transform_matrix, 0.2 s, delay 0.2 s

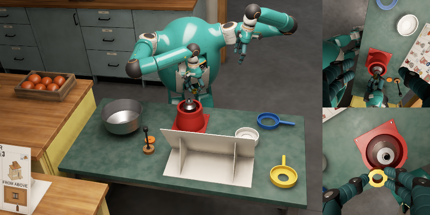R 335 -21 970, 1 0 -100, -70 -72 -1, 23, tips 0 -20 144, 12 21 146, -12 20 146. L 367 201 1159, -7 -22 -97, 99 -14 -4, 76, tips 0 47 145, 12 -46 147, -12 -46 146. Base. Camera 1942 -260 2101, -80 3 -60, 10 99 -9
right matrix: 0.715 -0.699 0.011 0.335 -0.699 -0.715 0.000 -0.021 0.007 -0.008 -1.000 0.970; gripper: 0.023; thumb: 0.000 -0.020 0.144; index: 0.012 0.021 0.146; middle: -0.012 0.020 0.146
left matrix: 0.129 0.989 -0.073 0.367 0.965 -0.142 -0.219 0.201 -0.227 -0.042 -0.973 1.159; gripper: 0.076; thumb: 0.000 0.047 0.145; index: 0.012 -0.046 0.147; middle: -0.012 -0.046 0.146
base: 0.000 0.000 0.000

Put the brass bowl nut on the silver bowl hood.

right matrix: 0.734 -0.679 0.005 0.329 -0.679 -0.734 -0.005 -0.026 0.007 0.000 -1.000 0.971; gripper: 0.009; thumb: 0.000 0.007 0.131; index: 0.012 -0.001 0.138; middle: -0.012 0.000 0.138
left matrix: 0.203 0.979 -0.020 0.379 0.978 -0.204 -0.035 0.210 -0.038 -0.012 -0.999 1.069; gripper: 0.077; thumb: 0.000 0.048 0.145
